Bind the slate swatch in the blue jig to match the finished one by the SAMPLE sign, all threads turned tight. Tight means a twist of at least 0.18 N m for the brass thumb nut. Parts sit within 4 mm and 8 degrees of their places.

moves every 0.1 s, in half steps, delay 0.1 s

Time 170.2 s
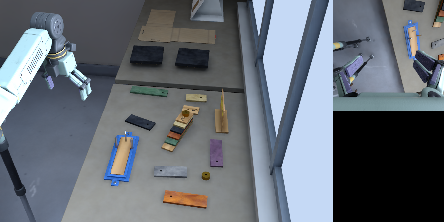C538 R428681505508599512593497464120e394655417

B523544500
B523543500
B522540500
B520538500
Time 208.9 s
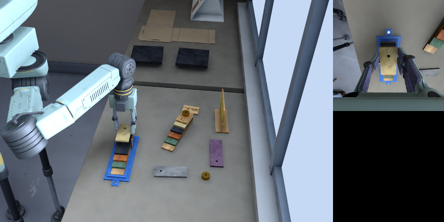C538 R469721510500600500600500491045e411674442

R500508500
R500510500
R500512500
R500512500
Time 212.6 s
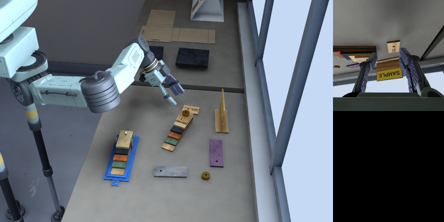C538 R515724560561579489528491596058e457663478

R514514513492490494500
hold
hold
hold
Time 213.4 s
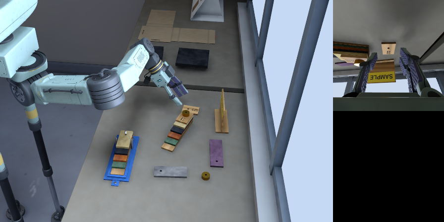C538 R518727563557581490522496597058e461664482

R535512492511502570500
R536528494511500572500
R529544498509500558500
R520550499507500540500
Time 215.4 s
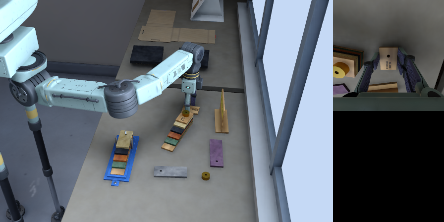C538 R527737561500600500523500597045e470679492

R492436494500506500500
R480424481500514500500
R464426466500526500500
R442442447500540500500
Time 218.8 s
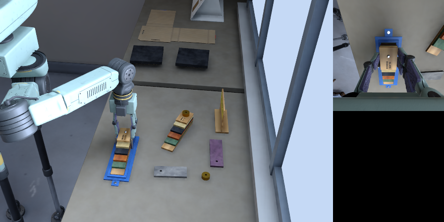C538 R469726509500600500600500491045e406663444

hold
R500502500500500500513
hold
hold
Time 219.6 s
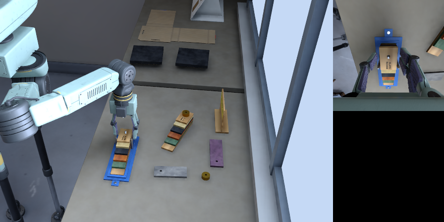C538 R469727510500600500600500491058e407663444

R514464492499498496500
R529450484498496492500
R552454469494492485500
R574468459490488478500
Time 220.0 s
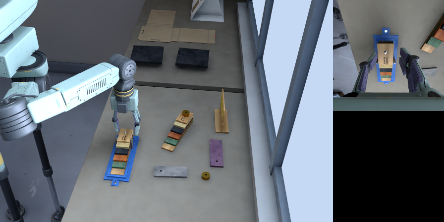C538 R472720508503600499600497492058e406661445

R590486451487484475500
R595496447486484473500
R601500443485484469500
R603502443483484469500
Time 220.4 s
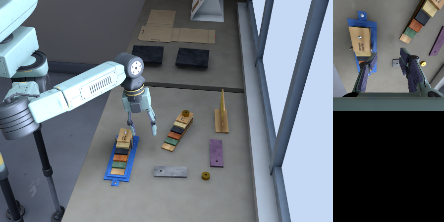C538 R489716498519598493598481502058e408661445

R603502443481484470500
R603504443481484470500
R603512443481484470500
R603522443481484468500
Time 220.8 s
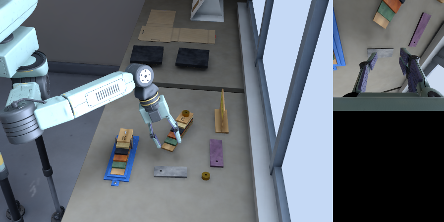C538 R506716488537592486593465515058e411665444

R594536449482486472500
R583546455483488476500
R561542467486490481500
R542534478490494486500
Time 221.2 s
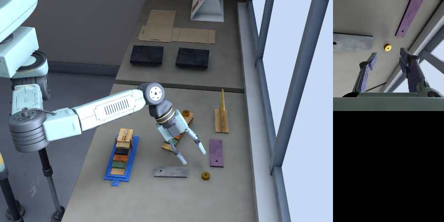C538 R526721477555581479582451529058e415672444

R520518490
R508508498
hold
hold
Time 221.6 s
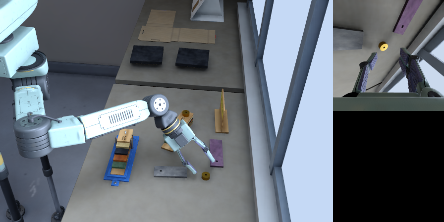C538 R534727473562575477577447534058e417675443

R502504499502500508484
R506508498505500519500
R511514495512500538500
R515520494519500555500
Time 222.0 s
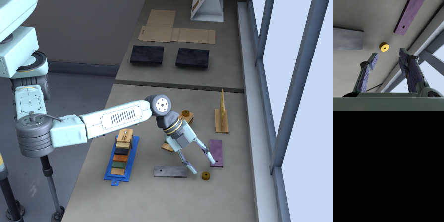C538 R534728473557579478580451534052e419675444

R517526495524500564500
R518530497526500565500
R516532498522500556500
R512528497515500539500
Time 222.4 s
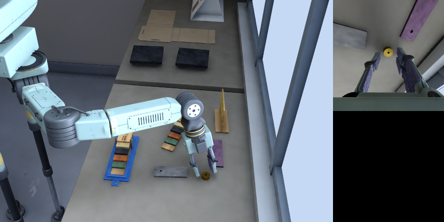C538 R538733471520598493594483528042e438675454

R505520496508500523500
R501512498503500510500
R499506498
hold
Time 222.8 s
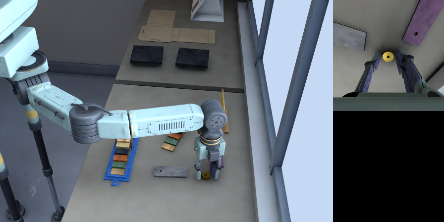C538 R539737471500600501596500528042e449679462

hold
hold
R500500500500502500475
hold
R500500500500500500500
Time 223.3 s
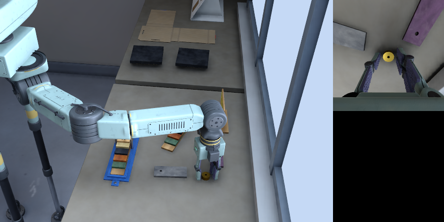C538 R539738471500600500596500528042e449679462

hold
hold
hold
hold
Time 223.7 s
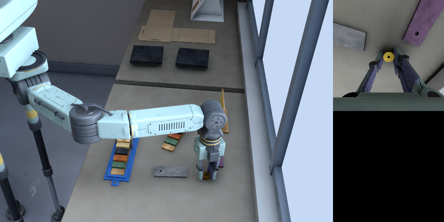C538 R539738471500600500596500528026e449679462

R500496500
R498490501500498500500
R484480509500488500500
R467470517500474500500
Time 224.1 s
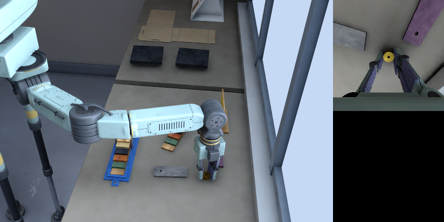C538 R539737471500600500596500528026e449678462

R441460533500454500500
R419456545500436500500
R401456554501424502500
R394454558501416504500
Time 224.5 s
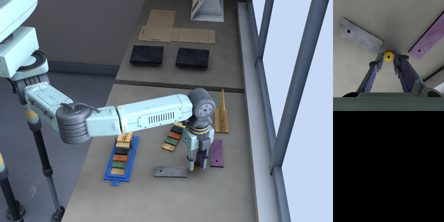C538 R530731476501600499587500550026e440674456

R390456561501414504500
R390458559501414502500
R388464562501412502500
R388472562501410504500
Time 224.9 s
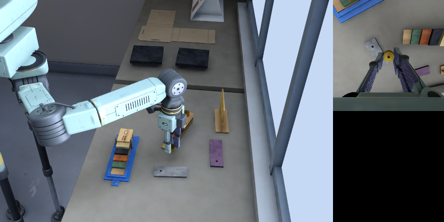C538 R506721489501600499539500592026e426669449

R388484562501412504500
R392496561503414503500
R399506555501420504500
R412512549501430502500
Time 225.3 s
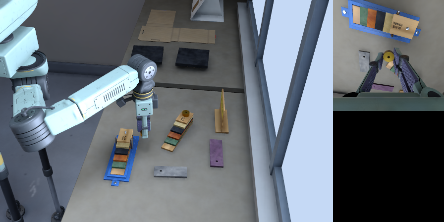C538 R484717502501600499478501598026e416671444

R435514536501450502500
R459510524501466502500
R480508512501482504500
R493506504
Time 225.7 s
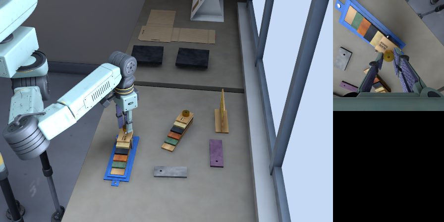C538 R470719509501600499443501582026e412676442

hold
hold
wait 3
R502502499
R502506499
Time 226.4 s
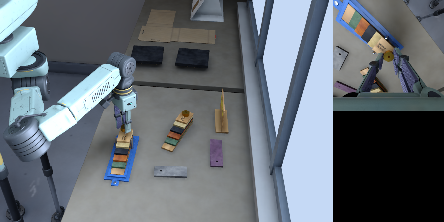C538 R469720510499600500441500581026e412676442

R502510499
R500512500
R500512500
R498510501
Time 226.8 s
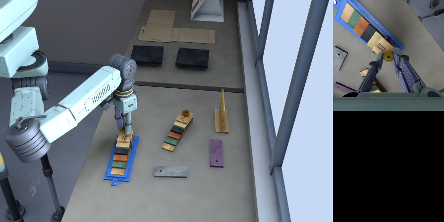C538 R469722510499600500441500581026e413677442

R500506500
hold
hold
R500502500499550498500
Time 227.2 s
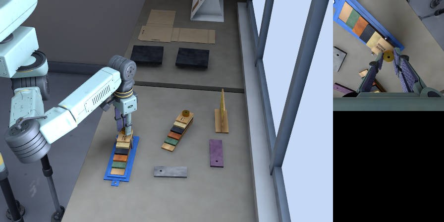C538 R469723510500600500441500581026e413678442

R500502500499598498500
R500502500500626500500
R500502500500628500500
R500502500500626500500e480444512
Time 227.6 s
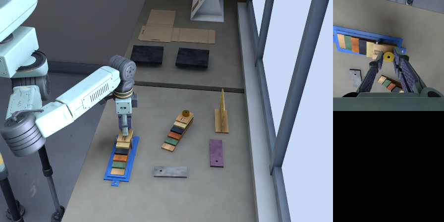C538 R469723510500600500503500600026e410672442

R500502500500626500500
R501502502500628500500e490466509
R501502502499628498500e495482505
R501502502500628500500e502502499
